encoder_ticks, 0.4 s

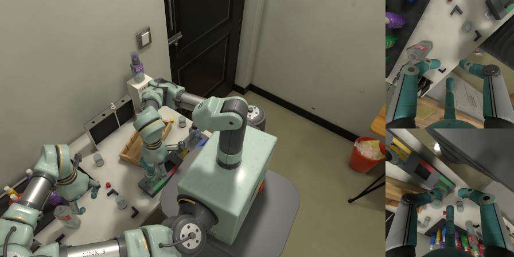R joints 84 4 -67 130 -138 145 158, 280 11 1082, 0 0 -100, -2 100 0, 39, tips 0 -28 147, 24 13 147, -23 14 146. L joints 124 50 -114 120 -100 99 -84, 407 243 1109, -1 -1 -100, -47 -89 1, 43, tips 0 30 147, 26 -15 147, -25 -14 146. Torso joints 414. Base. Camera -119 414 1958, 34 -55 -77, -86 -51 -2
3005,2092,1291,3526,483,3699,3842,39,0,-28,147,24,13,147,-23,14,146,3461,2621,754,3417,911,3175,1092,43,0,30,147,26,-15,147,-25,-14,146,414,0,0,2048

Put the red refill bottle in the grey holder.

3005,2091,1291,3527,483,3700,3843,39,0,-28,147,24,13,147,-23,14,146,3405,2596,709,3213,884,3157,926,44,0,30,147,26,-15,146,-26,-15,146,414,0,0,2048
